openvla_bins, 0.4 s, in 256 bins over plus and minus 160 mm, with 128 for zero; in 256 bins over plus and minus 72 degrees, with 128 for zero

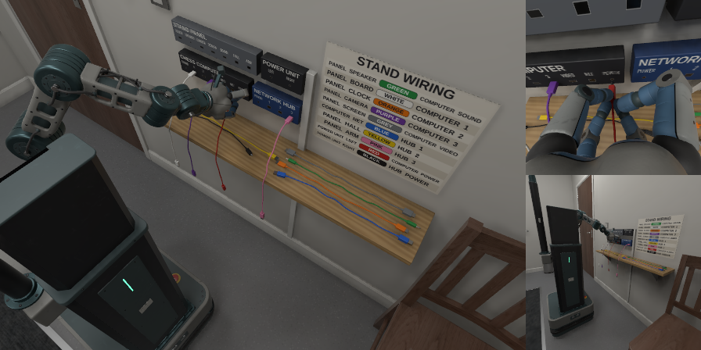R -98 -243 1146, 42 -20 88, 29 95 7, 7, tips 0 -13 158, 21 0 124, 0 12 159, -16 0 161. Base. Camera 1693, 0 -61 -80

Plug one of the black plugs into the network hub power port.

133 123 132 128 128 128 0 128 128 128 128 128 128 128 128 128 128 128 128 128 128 128
